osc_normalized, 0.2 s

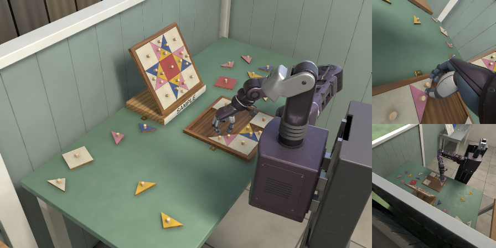R 322 -318 67, -1 0 -100, 89 45 -1, 23, tips 13 21 105, 20 57 106, 6 57 105, -9 34 55, -18 34 48. Base. Camera -9 779 1011, 32 -71 -63, -91 -41 1

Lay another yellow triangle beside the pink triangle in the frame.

[0.127, 0.259, 0.000, 0.004, -0.008, 0.106, 0.43, 0.000, 0.000, 0.000, 0.000, 0.000, 0.000, 0.000, 0.000, 0.000, 0.000, 0.000, 0.000, 0.000, 0.000, 0.000, 0.000, 0.000, 0.000]
